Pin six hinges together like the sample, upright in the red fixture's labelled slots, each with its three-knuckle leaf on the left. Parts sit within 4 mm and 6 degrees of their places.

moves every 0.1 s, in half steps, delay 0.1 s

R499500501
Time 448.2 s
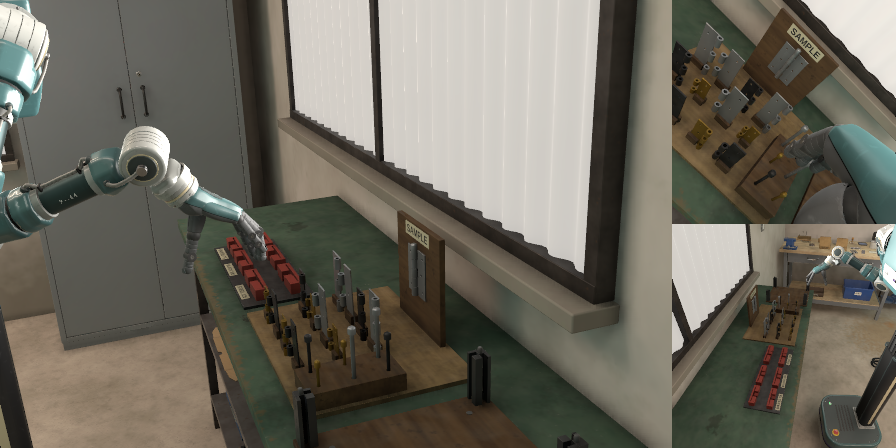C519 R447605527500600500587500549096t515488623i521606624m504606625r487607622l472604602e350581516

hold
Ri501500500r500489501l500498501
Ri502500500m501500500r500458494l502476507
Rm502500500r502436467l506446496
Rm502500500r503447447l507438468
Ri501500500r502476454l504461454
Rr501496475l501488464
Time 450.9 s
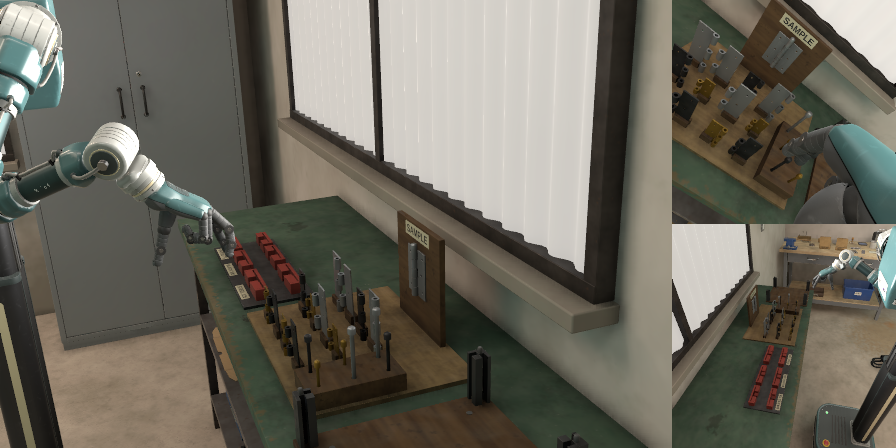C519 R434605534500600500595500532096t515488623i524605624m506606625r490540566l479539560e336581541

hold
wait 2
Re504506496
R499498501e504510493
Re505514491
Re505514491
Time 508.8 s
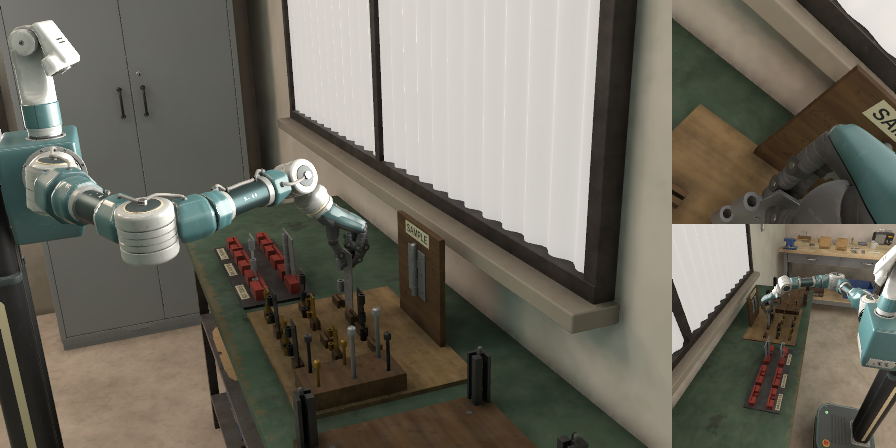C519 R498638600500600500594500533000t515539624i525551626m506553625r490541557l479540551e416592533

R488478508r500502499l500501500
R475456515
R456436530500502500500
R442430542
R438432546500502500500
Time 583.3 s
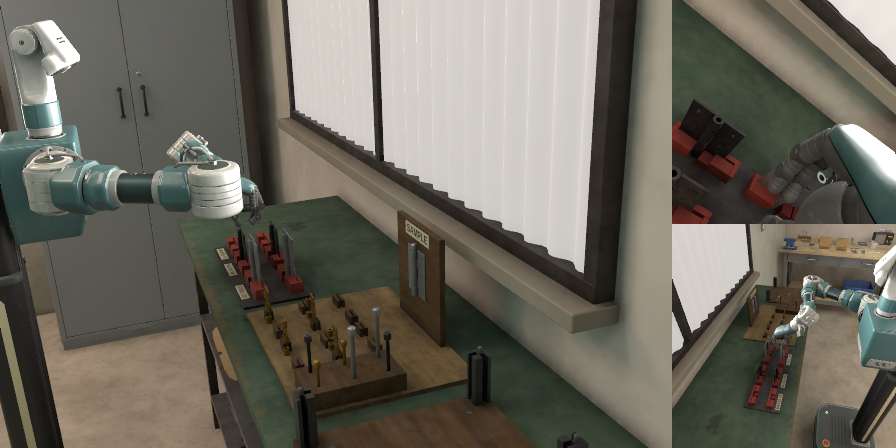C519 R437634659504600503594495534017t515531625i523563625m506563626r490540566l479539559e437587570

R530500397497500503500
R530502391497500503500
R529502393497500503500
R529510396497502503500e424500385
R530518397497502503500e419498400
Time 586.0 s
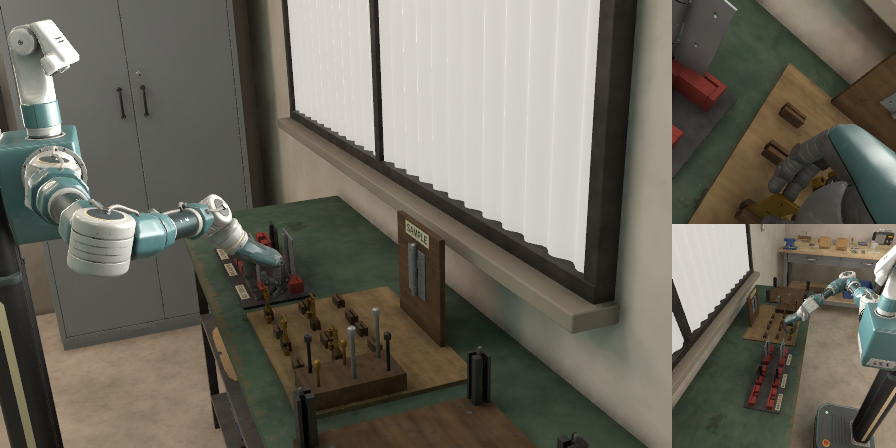C519 R453656605500600500594500533014t515532625i524561625m506562626r490540566l479539559e401592521

Rt500507500i500495500m500494500
Rt500506500i500495500m500494500
Rt499506500i500495500m500494500
Rt499503499i500494499m500497499
Rt500507497i500498499
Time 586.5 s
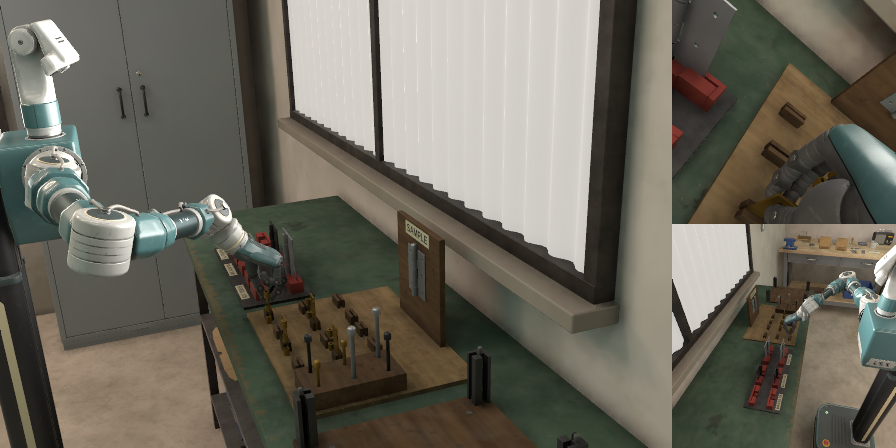C519 R453656605500600500594500533000t515540626i524555626m506554626r490540566l479539559e401592521

Rt501513495i499496498m500495497r500500497l500501498
Rt502518493i498495497m499493496l501500497
Rt502516494r500500497l501501497
R497496500i498493497r500500497l501501498
R497480500r500500497l501500498
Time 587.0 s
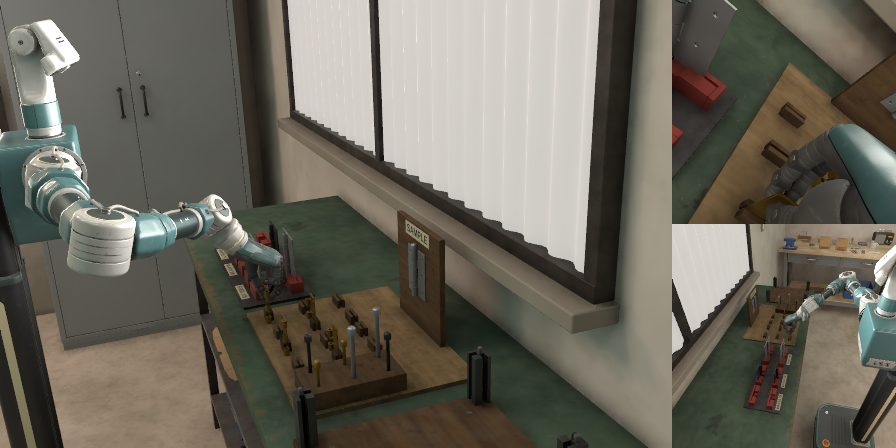C519 R453657605500600500594500533000t515542624i523555625m506554625r490540563l479540557e401592520

R499460501l500500498
R499456501r500500497l500500498
R497462503
R497478500r500501497l500501498
R499490501
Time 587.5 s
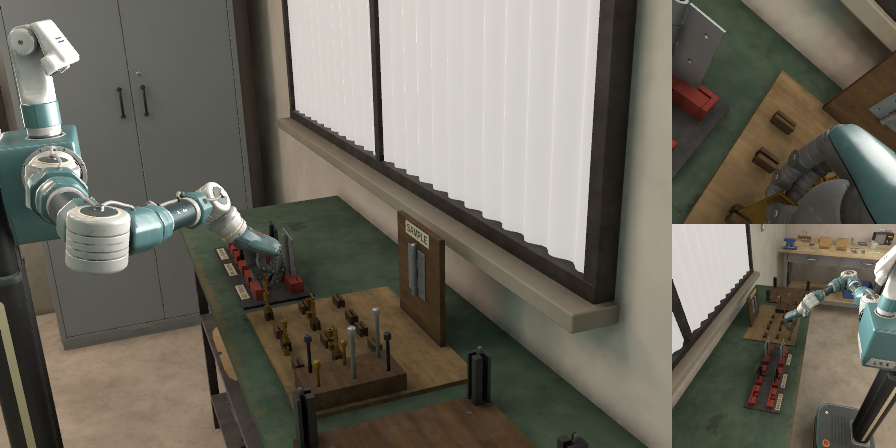C519 R453648605500600500594500533000t515542624i523554625m506554625r490540559l479540554e400590520

hold
Rr500501499l500501498
R497494503
R495476514
R494454530r500501499
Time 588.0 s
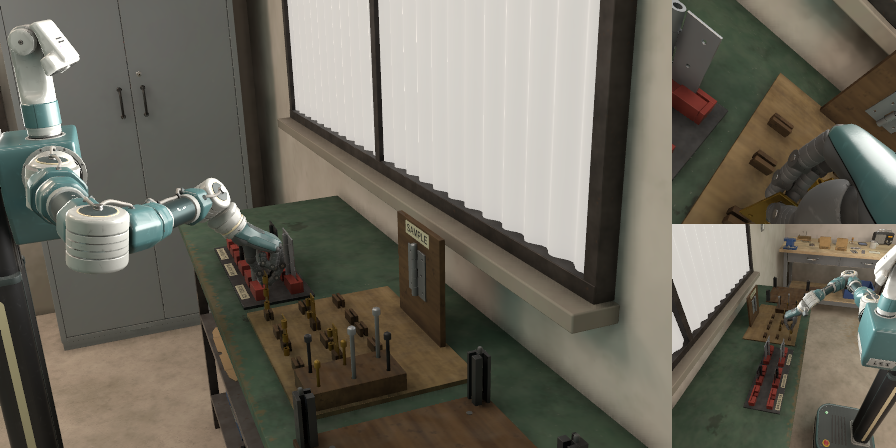C519 R453647605500600500594500533000t515542624i523554625m506554625r490541557l478542551e400590520

R491434557e546482529
R487424578
R485422590
R485426593
R485436595
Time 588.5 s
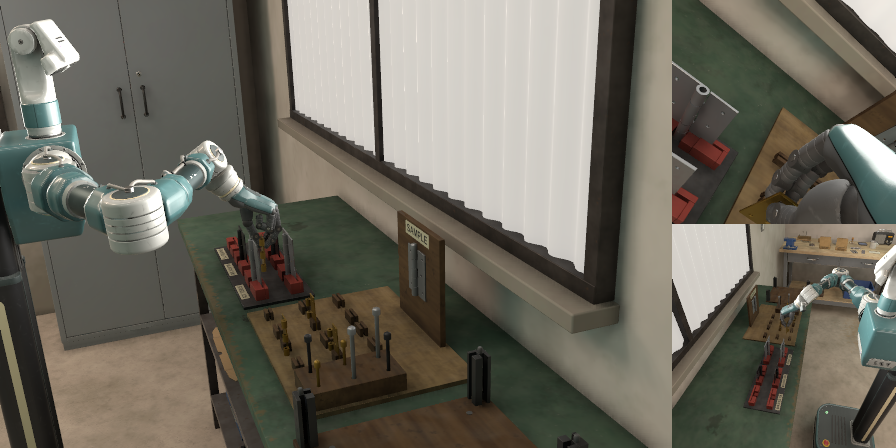C519 R451628625500600500594500533000t515542624i523554625m506554625r490542556l478542551e417585534

R484452602
R483472610e567474604
R483490615
R483498612
R483500610
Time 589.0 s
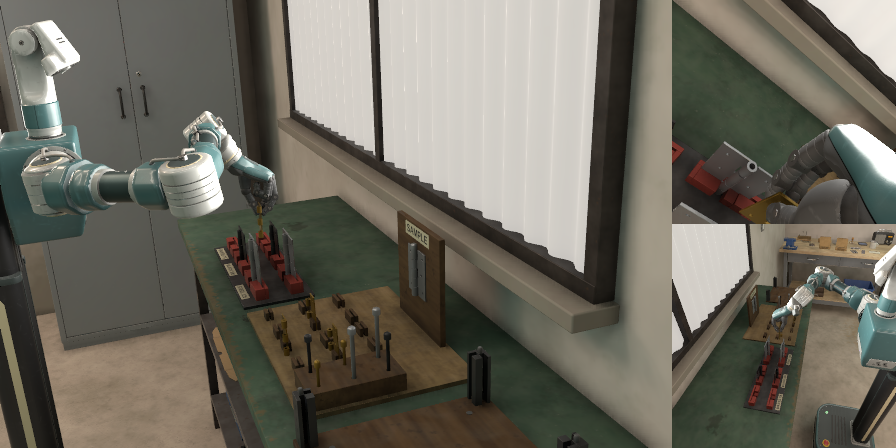C519 R447622652499600499594501533000t515542624i523554625m506554625r490542556l478542551e434580562

R483504610e532498612
R481510614e524496615
R482514617501500499500e515498615
R482514617
R482514617
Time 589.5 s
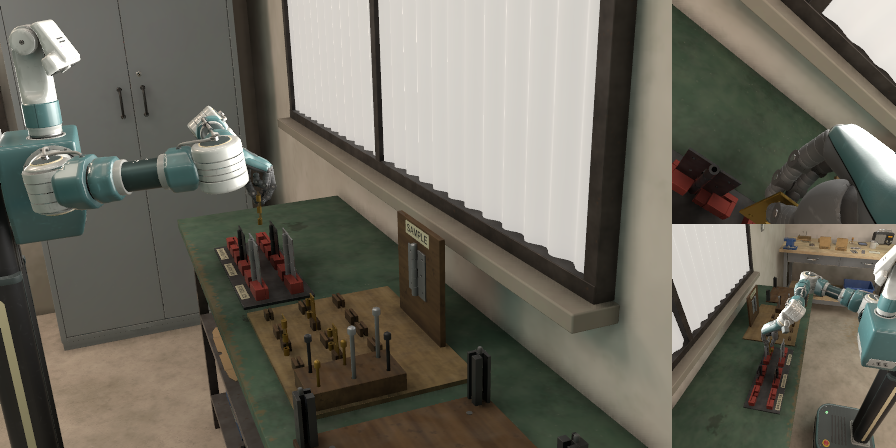C519 R444624678500600500594501533000t515542624i523554625m506554625r490542556l478542551e439579586

R482514617
R482514617e483504610
R481520614
R484538605
R487558597
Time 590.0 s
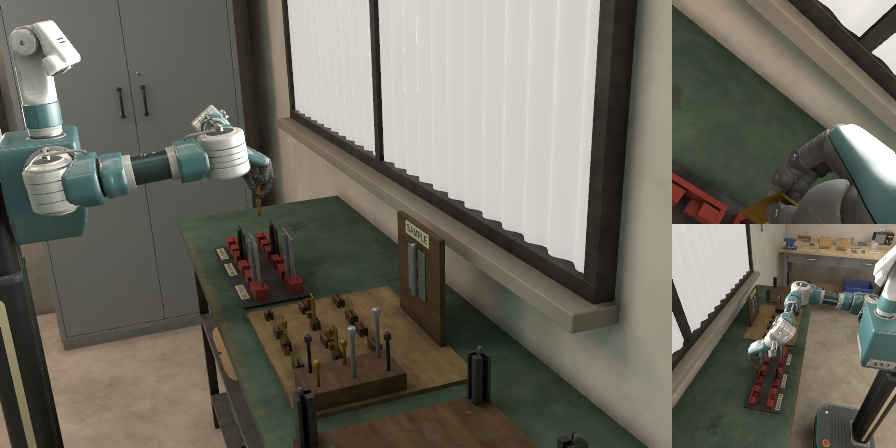C519 R439629708499600500594501533000t515542624i523554625m506554625r490542556l478542551e436580616

R489568580503498500500
R491566563e474536555
R494552538
R497540521e488532519
R499526507e495538506
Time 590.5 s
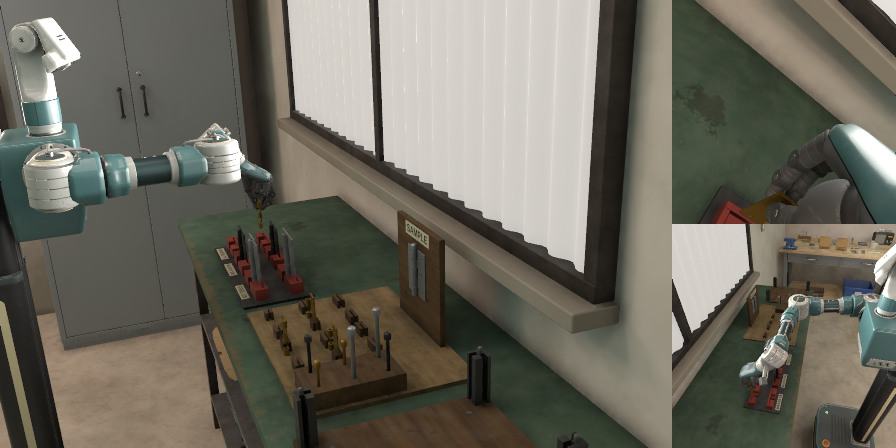C519 R437646725499600500594501533000t515542624i523554625m506554625r490542556l478542551e429591634

R500514500e499528499
R500506497e500516497
R499506499
hold
hold
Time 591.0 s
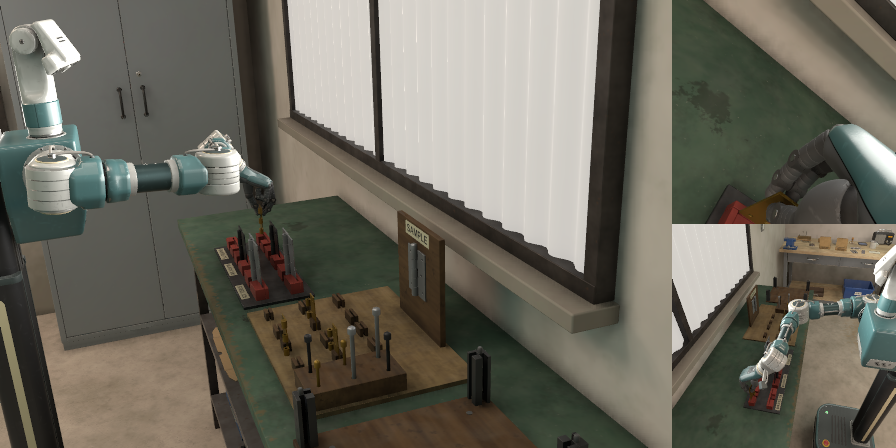C519 R437648726499600501594501533000t515542624i523554625m506554625r490542556l478542551e428595634

R499500499
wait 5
R497498497
hold
R499498499
hold
hold
R497498500499500499500
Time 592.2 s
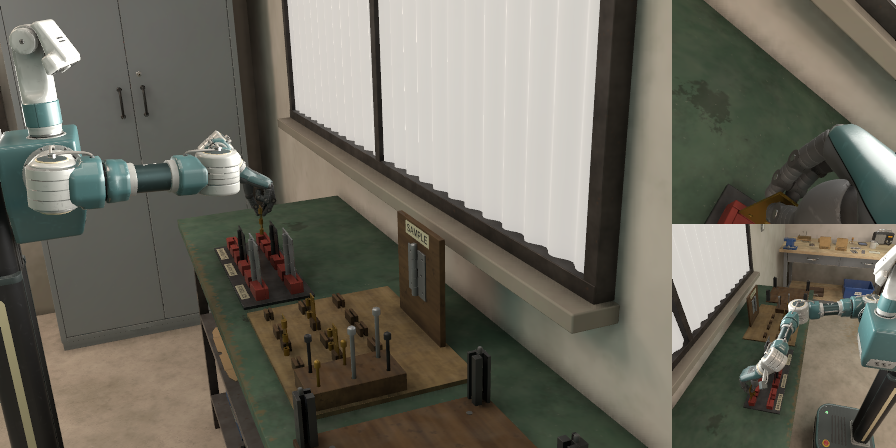C519 R437648725499600501594501534000t515542624i523554625m506554625r490542556l478542551e428595634

R497502500497502494500
R499508499497502492500
R500510497498502493500
R503510497
R503510497
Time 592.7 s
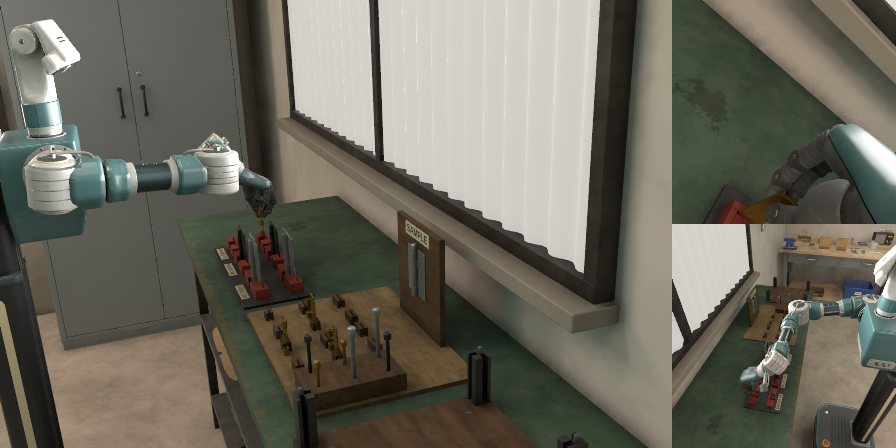C519 R438650725503600499595497532000t515542624i523554625m506554625r490542556l478542551e428596635

R503510497
R499510499e499516499
R497512500e497520500
R497512500e496522502
R499510499
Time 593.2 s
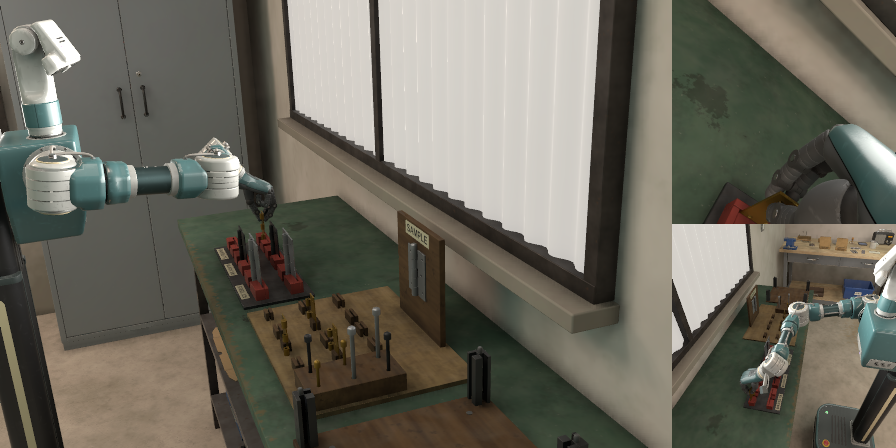C519 R438653725503600499595497532000t515542624i523554625m506554625r490542556l478542551e427598635

R499510499
R499512499
R499512499t501514495m500492496r499501499
R499494499
hold
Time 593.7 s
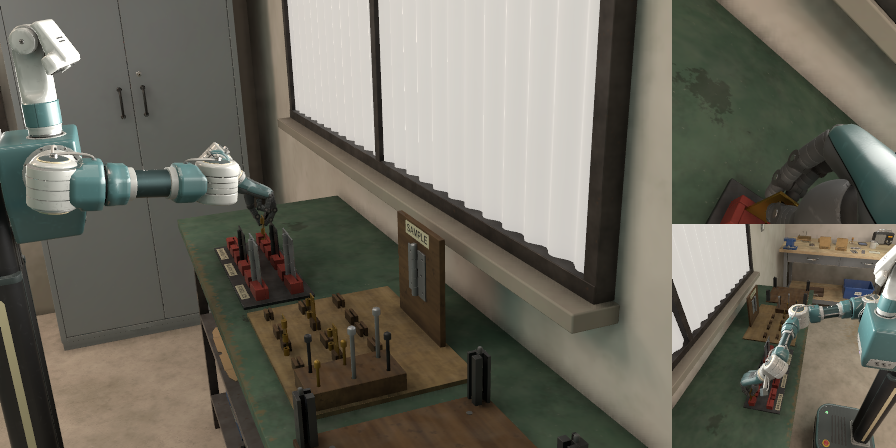C519 R438656725503600499595497532000t515542624i523554625m506554625r490543556l478542551e427601635

hold
hold
hold
hold
R500498500
R501498501502500504500
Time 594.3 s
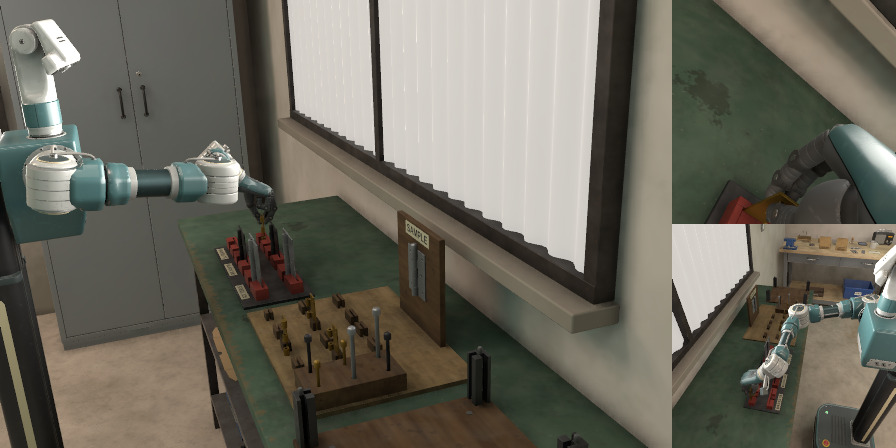C519 R438654725503600499595497532000t515541624i523554625m506554625r490543556l478542551e427600634

R501496501502500507500
hold
R499500499
R499504499
R499508499
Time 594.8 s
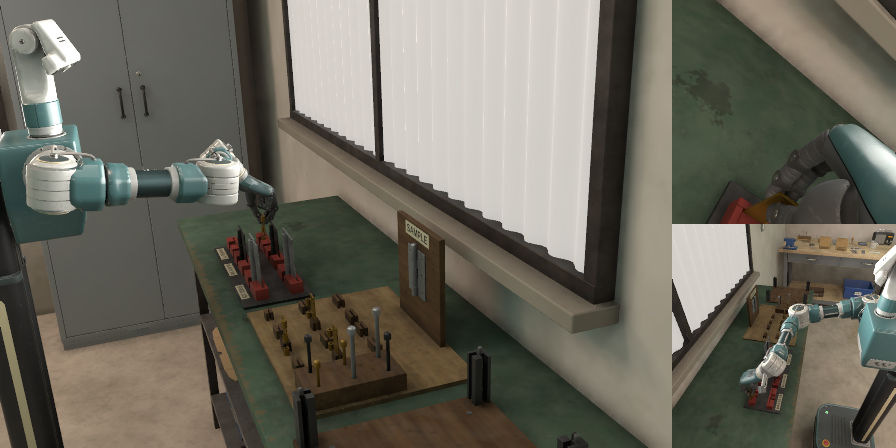C519 R438654725500600500595500532000t515541625i523554625m506554625r490543556l478542551e427601634

R499512499
R499514499
R500514500
R500514500
R499498499
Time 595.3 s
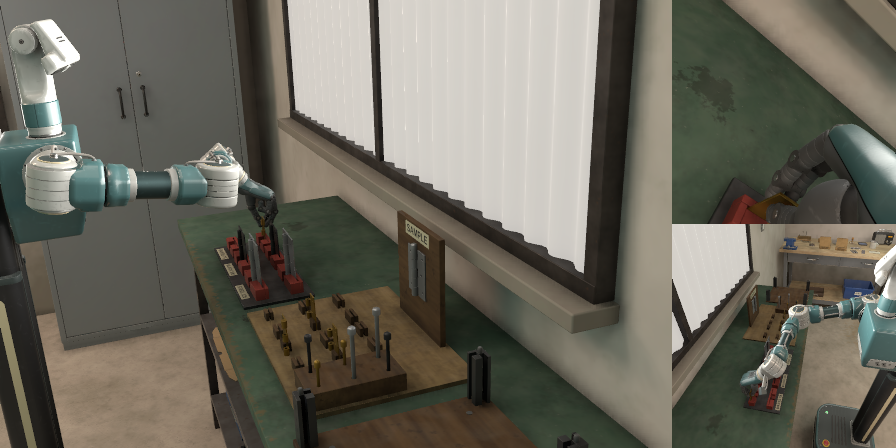C519 R438657725500600500595500532000t515541625i523554625m506554625r490543556l478542551e427602634

hold
R500494500
hold
Rt502516494i499494498
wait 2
R500490500
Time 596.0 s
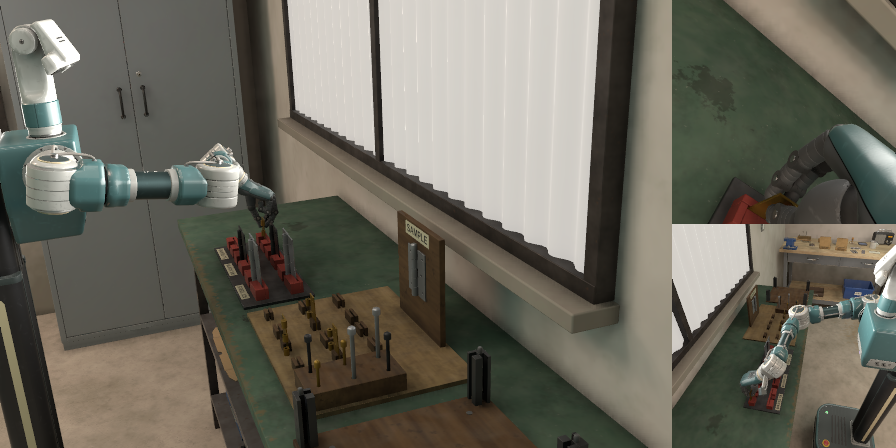C519 R438657725500600500595500532000t515541625i523554625m506554625r490543556l478542551e427602634

R499478499
R499470499
R497468500
R497472500
R497474500
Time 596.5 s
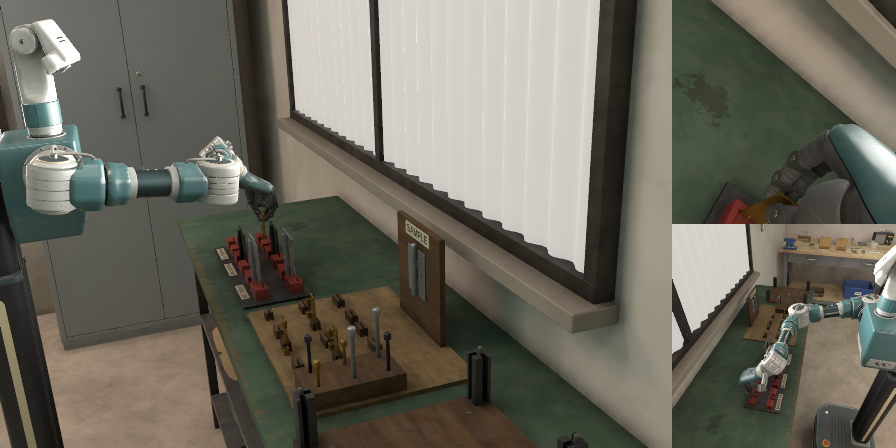C519 R438651725500600500595500532000t515541625i524554625m506554625r490543556l478542551e428600634

R499484499
hold
hold
R497498500
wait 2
R497500500500500497500
R493500502500502494500
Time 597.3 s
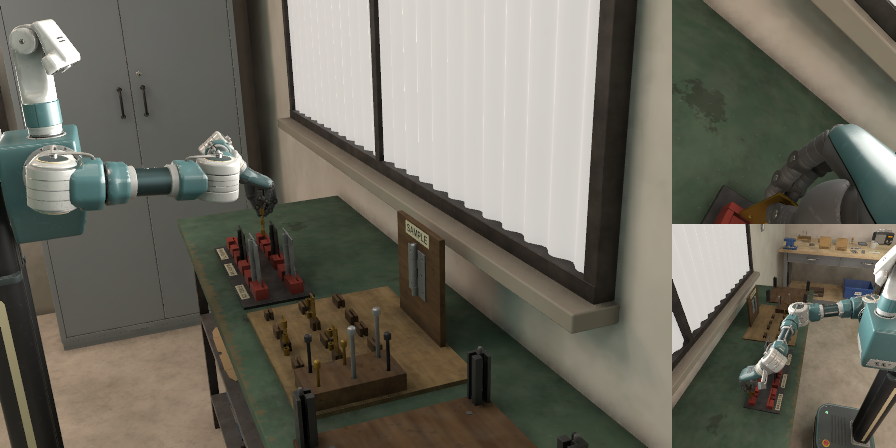C519 R438649725500600500595500532000t515541625i524554625m506554625r490543556l478542551e428599634

R489502503500504492500
Rt503515494
R497504500
R501506499
R503510497
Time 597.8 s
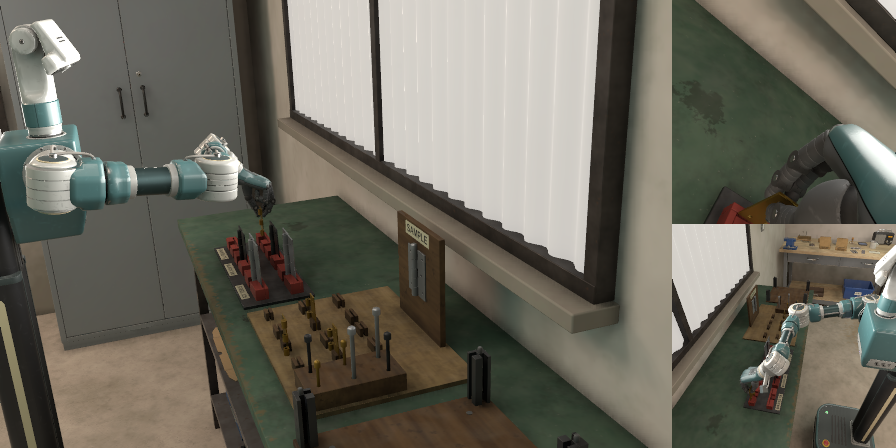C519 R437649725505600500595496531000t515541624i524554625m506554625r490543556l478542551e427599635

R503510497
R500510497
R499512499
R499512499
R499510499
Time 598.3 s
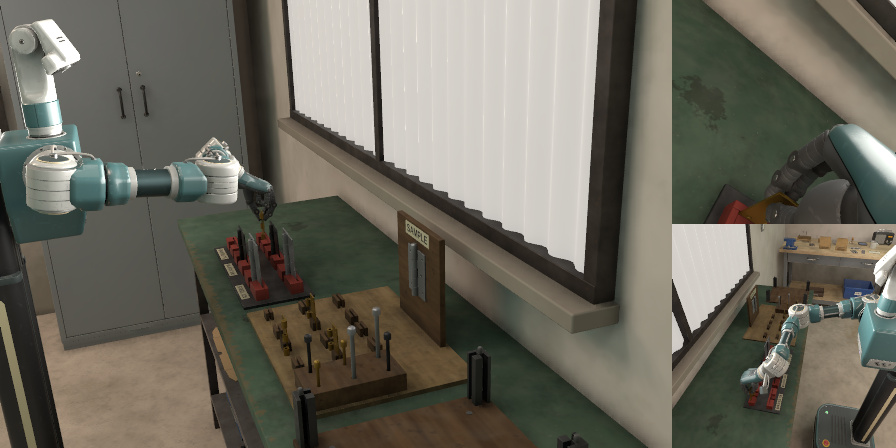C519 R438653725504600499595496531000t516541624i524554625m506554625r490543556l478542551e427601635

R499510499
R499512499e500498500
R497512500e499500501
R497510500
R497510500
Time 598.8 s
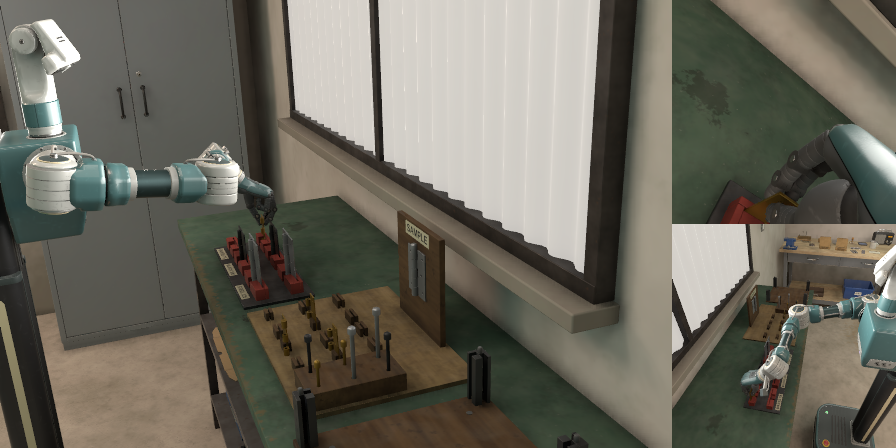C519 R438656725504600499595496531000t515541624i524554625m506554625r490543556l478542551e427602635

R499512499
R499512499
R499510499
R499498499
hold
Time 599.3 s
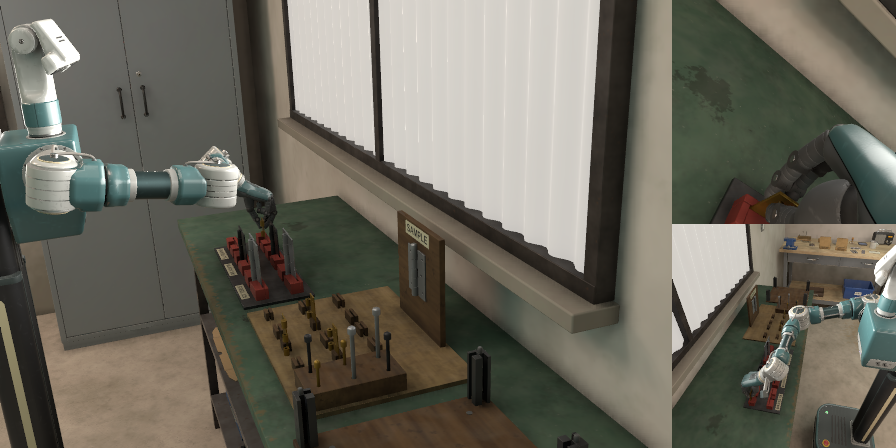C519 R438658725505600500595496531000t516541624i524554625m506554625r490543556l478542551e426603635

hold
hold
hold
hold
Rt502511496i499495498m500494497
R500500500t501504499i500498499m500498499
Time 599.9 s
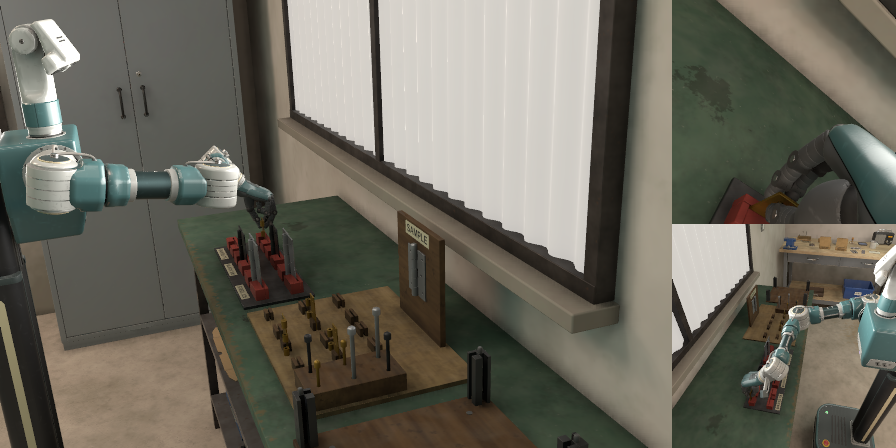C519 R438657725504600499595496531000t516541624i524554625m506554625r490543556l478542551e426603635

Rt500499500i500501500m500501500
Rt500499500i500502500
Rt500498500i500502500m500502500
Rt500498500i500503500m500503500
Rt500494500i500506500m500506500r500499501l500499501
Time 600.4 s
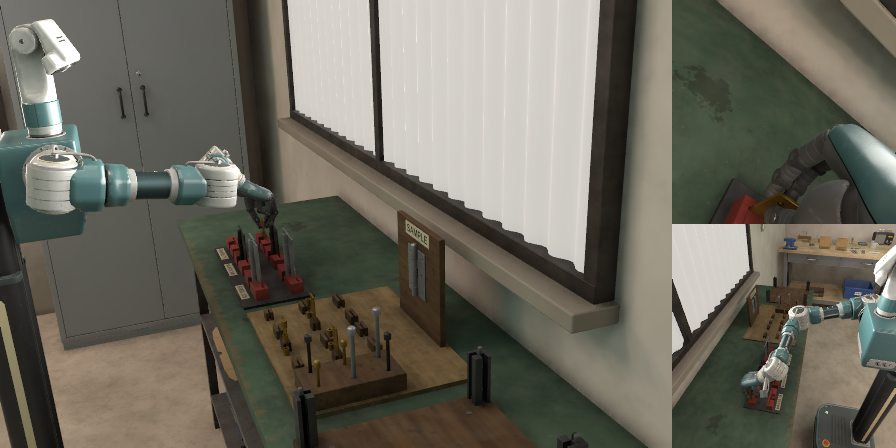C519 R438658725504600499595496531003t515538625i524556625m507556625r490543556l478542551e426603635

Rt500493499i500506500m500507500r500499502
Rt500494500r500499505l501498505
Rr500499504l501499504
Ri500501500r500499507l501499506
hold
